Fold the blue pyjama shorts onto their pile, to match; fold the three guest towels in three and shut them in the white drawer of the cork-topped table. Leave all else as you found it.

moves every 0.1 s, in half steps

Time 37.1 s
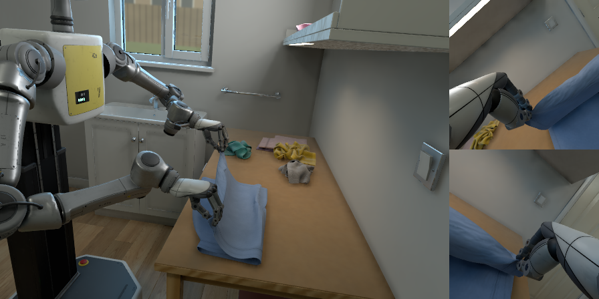C519 R505621434549587493585451479000t516535633i524550634m504550635r489552632e390598389 L507608543549587493416549521000t516463633i524450634m508450635r489448632e440575637

R476528503499500498500t503531487 L459552509499500498500t503469486e465526508
R477530505t503531487 L461552510t503469486
R480530506t503531487e480508506 L463554509t503469486
R480528506t503531487e483508506 L465556508t503469486
R480528503t503531487e481510507 L468558509t503469486
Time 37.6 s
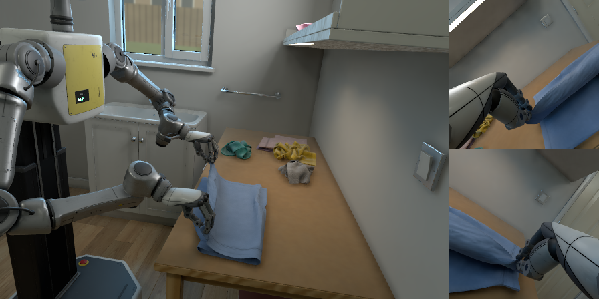C519 R500628436549587493584450479000t516535633i524550634m504550635r489552632e384601391 L498622545550587493416550520000t516463633i524450634m508450635r489448632e430582639

R483528503t503531487e484512508 L469556507t503469486
R487524501t503531487e487508506 L475544506t503469486
R492514503t503531487e493504504 L484530505t503469486
R496506500t503531487e497502502 L492514503t503469486
Rt503531487 Lt503469486
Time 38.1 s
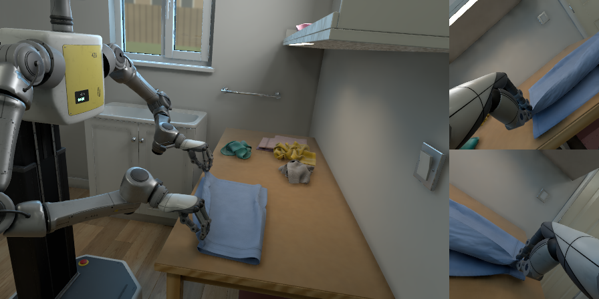C519 R498633436549587493584450479000t516535633i524550634m504550635r489552632e380603392 L494631546550587493416550520000t516463633i524450634m508450635r489448632e425586639

R497500499t503531487 Lt503469486
Rt503531487 Lt503469486
R497498499500500496500t503531487 L497498502501500497500t503469486
R496498500499500491500t503531487 L492498503499500491500t503469486
R491500501498500485500t503531487 L488502503498500485500t503469486
R487498501497500476500t503531487 L482504504497500476500t503469486
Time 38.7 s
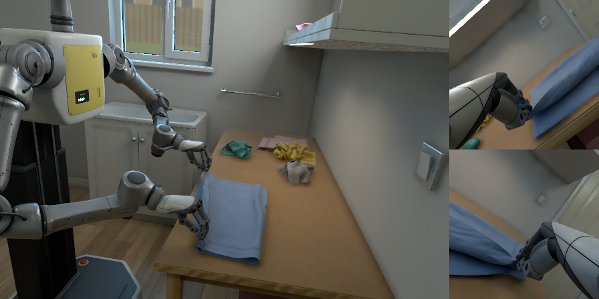C519 R497633436556583492580444480000t516536633i524550634m504550635r489552632e378605394 L493631546556583492420556520000t516463633i524450634m508450635r489448632e422587639

R484500501495500470500t503531487e458522524 L478508507498500471500t503469486
R485502502496500467500t503530487e460520527 L478510507497500469500t503469486
R487504501496500467500t503530487e467518526 L483514506497500469500t503469486
R488506500495500470500t503530487 L487516506494500468500t503469486
R488506500496500472500t503530487 L489520505494500468500t503469486
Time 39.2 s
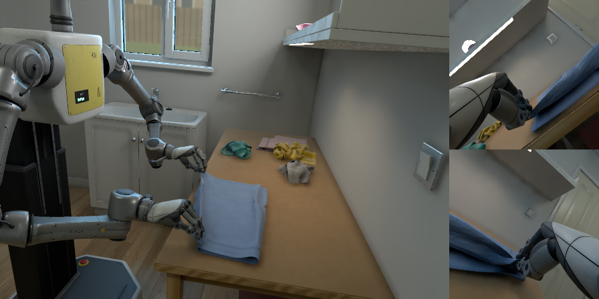C519 R495633436575565489563424482000t516536633i524550634m504550635r489552632e368609400 L490633548576564490438577517000t516463633i524451634m508450635r489448632e414593638

R491506501496498472500t503530487 L492520505497500469500t503469486e496520482
R491508501497498473500t503530487 L493522504498500471500t503469486e502518480
R494506499496500479500t503530487 L495520503497500476500t503469486
R496504498498500485500t503530488 L497514502498500485500t503469486
R497500499t503530488 Lt503469486
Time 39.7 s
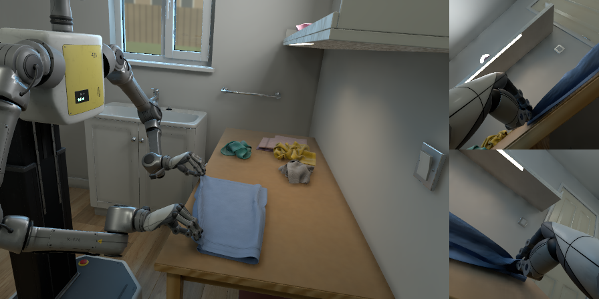C519 R494635437586550488548414485000t516536633i524551635m504550635r489552632e368610400 L489638548587547488455588515000t516463633i524451634m508450635r489448632e413597633

Rt503530488 L498500501501500497500t503469486
Rt503530487 Lt503469486
Rt503530487 Lt503469486
Rt503530487 Lt503469486
Rt503530487 Lt503469486
Rt503530487 Lt503469486
Rt502525490i496487493m501494495r500503500 L498496501t503474489i497512494m498505496r500498500
R497496499t501511497i499502499m502505499r500509500 L497494502t501489497i500495501m499495499r499489501
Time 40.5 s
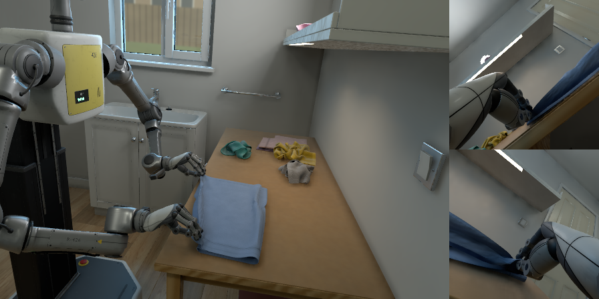C519 R494634437586550488548413485000t516537633i526551635m505551635r489552632e368610400 L489637548588547488455588515000t516463633i523450634m508449635r489448632e414598633

Rt499498501i500515501m502515501r500517500 L497494502t499503500i502484501m500484501r500485501
R497496499t499492502i499517501m501512500 L497494502t499508501i503482500m500481501r500485500
R498496501t498490502i499517500m500515500r500509500 L498494501t498512502i502483499m499485501r500492499
R498496501t499495501i499508500m500508500r500504500 L497494499t499506501i500493500m499494500r500495499
R498496501t500499500i499502500m500504500 L497494499
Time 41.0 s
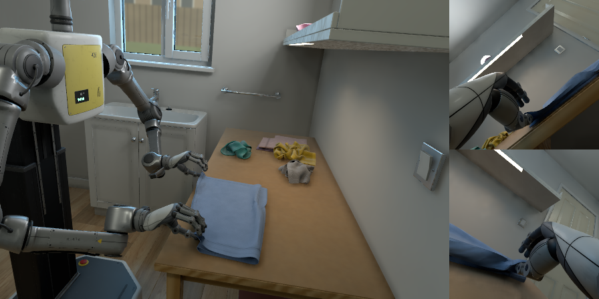C519 R493634437586550488548413485025t515530635i525572635m506571635r489570632e368609400 L489636548588547488455588516026t515470634i525428635m507428635r489430631e413597634

R497496499i500499500 L497494502t500499500m500501500
R497496499 L497494502i500501500
R497496499 L498494501
L497496499
hold
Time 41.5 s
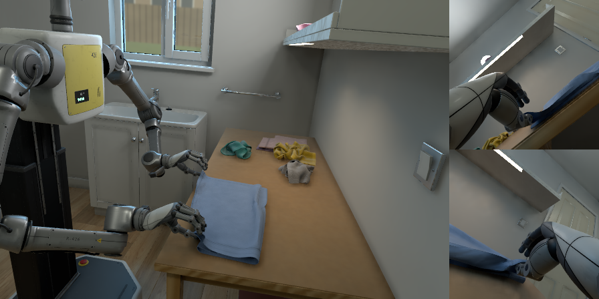C519 R493633437586550488548413485024t515531634i525571635m506571635r489571632e368609400 L488635549588547488455588516024t515469634i525429635m507429635r489429631e413597634

L497498499
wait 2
R491498501 L492498503
R480496503 L480496506
R466494502 L466494510
R456494502 L458488512
